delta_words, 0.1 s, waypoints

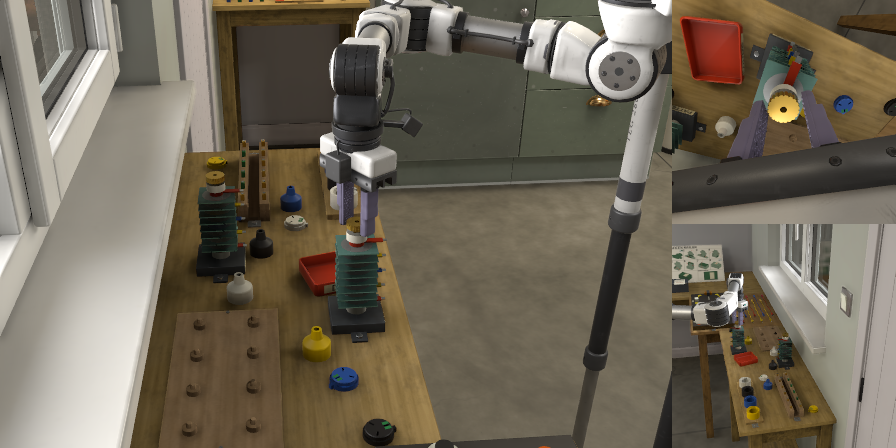R 30 566 1047, 1 100 0, 63 0 -77, 36. Base. Camera 737, 0 48 88, 100 0 0

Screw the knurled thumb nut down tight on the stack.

R right 0 ccw 17 open 1
